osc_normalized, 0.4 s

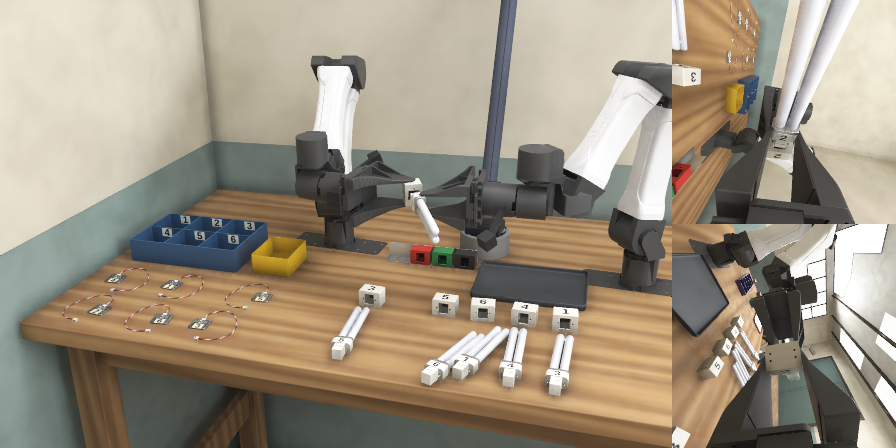R 230 -87 196, 14 99 -1, 4 0 100, 39. L 276 -40 193, 9 -100 1, 4 1 100, 31. Camera 1420 314 623, -85 -39 -36, -40 91 -4

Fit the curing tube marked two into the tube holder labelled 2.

[0.003, 0.000, -0.007, 0.000, 0.000, 0.000, 0.21, -0.022, -0.023, -0.001, 0.004, -0.002, 0.010, 0.44]
